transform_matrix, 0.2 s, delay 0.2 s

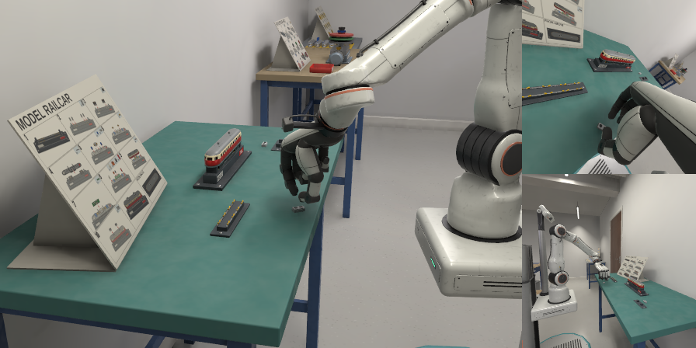R 472 68 27, 0 0 -100, 45 -89 0, 10, tips 25 44 154, 25 89 157, 9 62 105, -14 57 94, -31 56 84. Base. Camera 486 1193 485, 6 -94 -34, -100 -6 0
matrix: 0.892 0.452 -0.001 0.472 0.452 -0.892 -0.002 0.068 -0.002 0.002 -1.000 0.027; gripper: 0.010; thumb: 0.025 0.044 0.154; index: 0.025 0.089 0.157; middle: 0.009 0.062 0.105; ring: -0.014 0.057 0.094; little: -0.031 0.056 0.084
base: 0.000 0.000 0.000

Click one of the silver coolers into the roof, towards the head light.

matrix: 0.892 0.452 0.003 0.472 0.452 -0.892 -0.001 0.068 0.002 0.002 -1.000 0.006; index: 0.025 0.089 0.156; little: -0.030 0.056 0.084
